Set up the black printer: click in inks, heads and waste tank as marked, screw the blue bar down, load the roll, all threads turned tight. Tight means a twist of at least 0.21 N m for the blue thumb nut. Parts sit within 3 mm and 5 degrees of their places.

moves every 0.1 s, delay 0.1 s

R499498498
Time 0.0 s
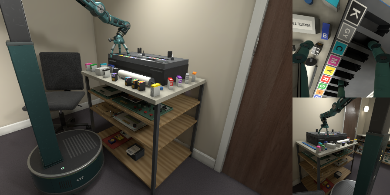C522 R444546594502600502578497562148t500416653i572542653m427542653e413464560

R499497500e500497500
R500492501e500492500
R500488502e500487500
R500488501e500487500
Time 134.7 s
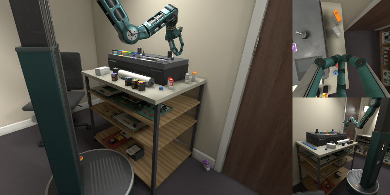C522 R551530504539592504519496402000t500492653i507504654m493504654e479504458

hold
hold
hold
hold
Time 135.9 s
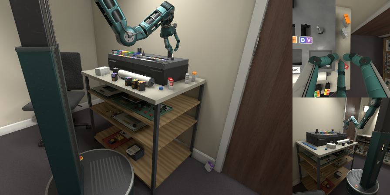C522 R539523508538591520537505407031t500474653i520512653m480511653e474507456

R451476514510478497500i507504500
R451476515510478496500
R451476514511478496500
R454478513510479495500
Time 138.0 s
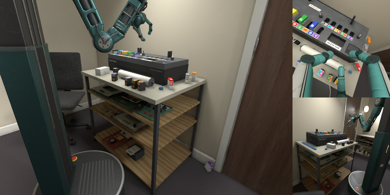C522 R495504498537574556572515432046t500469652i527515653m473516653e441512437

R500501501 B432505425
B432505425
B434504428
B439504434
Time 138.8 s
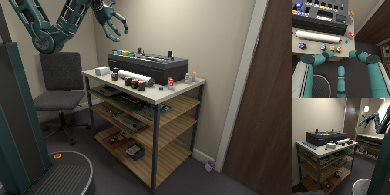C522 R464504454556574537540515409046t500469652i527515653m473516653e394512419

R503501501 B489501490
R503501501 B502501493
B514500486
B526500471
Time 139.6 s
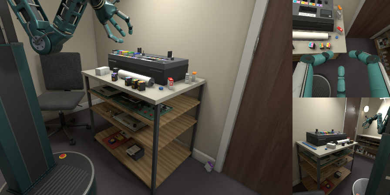C522 R481504435561574529528515405046t500469652i527515653m473516653e410512406

B566496430
B569495428
B570495426
R500500498 B568495428
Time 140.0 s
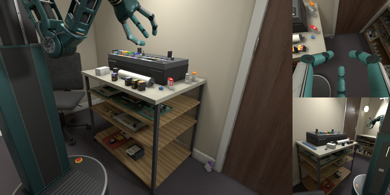C522 R507504399565574517508515401046t500469652i527515653m473516653e432512385

B566495432
B562495437
B555496445
B546497455
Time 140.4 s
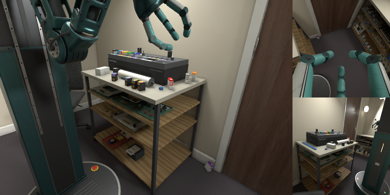C522 R526505355567574503487515402046t500469652i527515653m473516653e447512361

R498499502 B536498466
B525498477
B514499488
R498499504 B505499498
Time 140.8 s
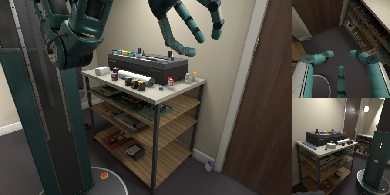C522 R531505338567574498480515403046t500469652i527515653m473516653e453512350

B505499506
R499499502 B510499513
B517499520
B523499528
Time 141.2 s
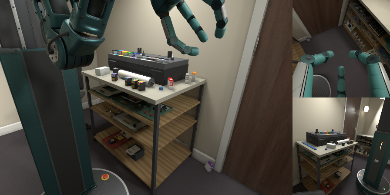C522 R533504340567574498482515403046t500469652i527515653m473516653e456512349

R504502497 B529500537
R502501500 B534500546
R501500502500499500500 B539501553
B544502559
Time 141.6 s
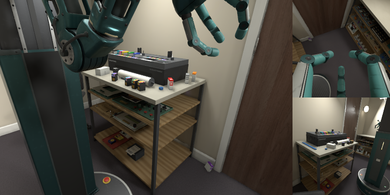C522 R546504341567574505491515402046t500469652i527515653m473516653e469512344

B549503565
B554503569
B558504573
B561505578
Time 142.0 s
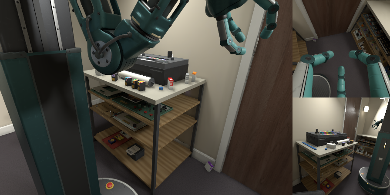C522 R567504350565574517508515402046t500469652i527515653m473516653e492512339

B564505581
R500500502 B568506582
B570507585
B572507587
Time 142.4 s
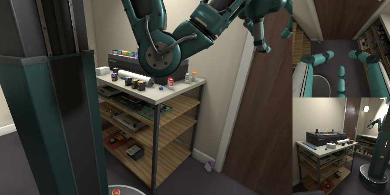C522 R590504367559574531531515406046t500469652i527515653m473516653e521512340

R501501501 B573507586
B575507587
B575508588
B576507587
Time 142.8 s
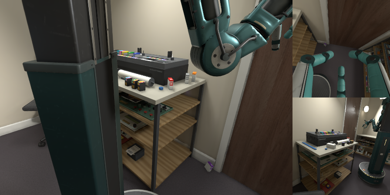C522 R612504392549574546554515417046t500469652i527515653m473516653e552512348

B576507585
B575507584
B573507584
B571507581
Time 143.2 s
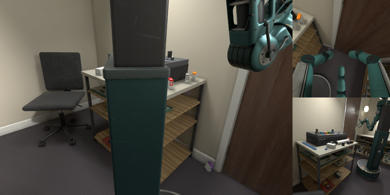C522 R627504422536574557573515433046t500469652i527515653m473516653e580512363

B569506579
B566506575
B563506571
B559505567
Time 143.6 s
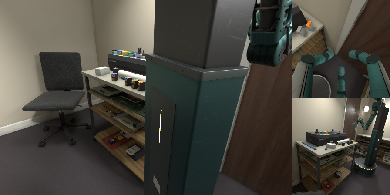C522 R634504455520574564588515455046t500469652i527515653m473516653e602512383

B555505561
B552504556
B547504550
R500500500 B542503543
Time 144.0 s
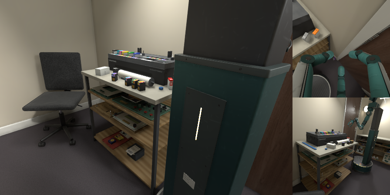C522 R634504476509574566594515470046t500469652i527515653m473516653e615512402

B537502537
B531502529
R499499498 B526501524
B520501517
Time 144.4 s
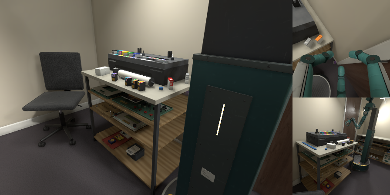C522 R631505493501574567597515482046t500469652i527515653m473516653e621512415

R500499498 B515501510
B509501506
hold
hold
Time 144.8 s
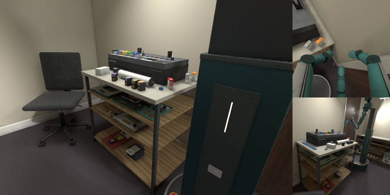C522 R632505498499574567598515485046t500469652i527515653m473516653e624512419

hold
hold
hold
hold
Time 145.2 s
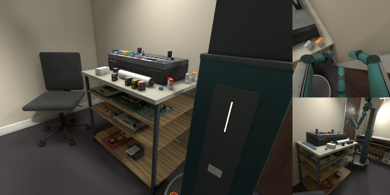C522 R632504497499574567598515485046t500469652i527515653m473516653e623512419

hold
hold
B500500500
R500501500
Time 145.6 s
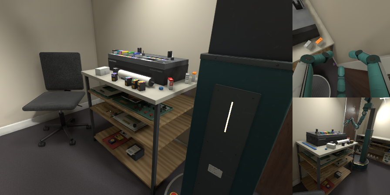C522 R631504497499574567598515485046t500469652i527515653m473516653e623512419

R500503500e500503500
R500507500e500507500
R500510500e500511501
R500513500e500514501
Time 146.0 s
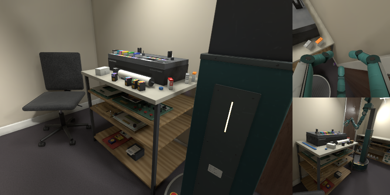C522 R631506497499574567598515485046t500469652i527515653m473516653e623515419

R500516500e500517501
R500520500e500520500
R500523500e499522499
R500525500e498523498
